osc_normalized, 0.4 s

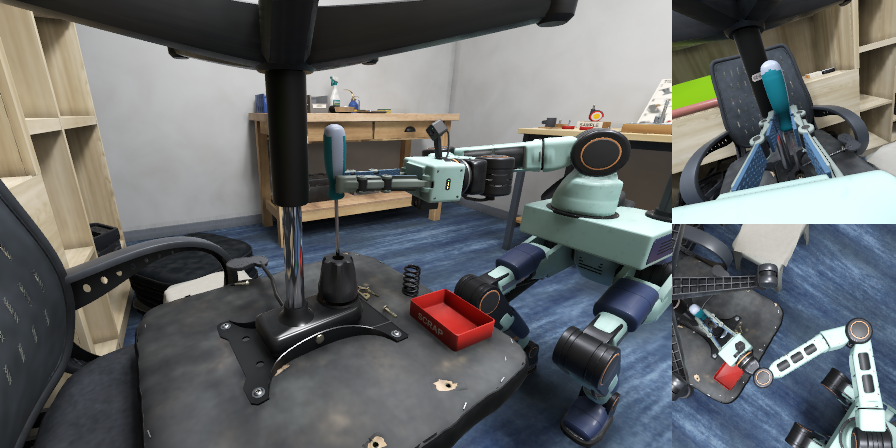R 698 -35 785, 98 -19 2, -19 -98 1, 21. Base. Camera 942 390 886, -45 -83 -33, -88 47 0

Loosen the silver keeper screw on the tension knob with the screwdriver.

[0.009, 0.020, 0.009, 0.011, 0.010, -0.391, 1.00, 0.000, 0.000, 0.000]
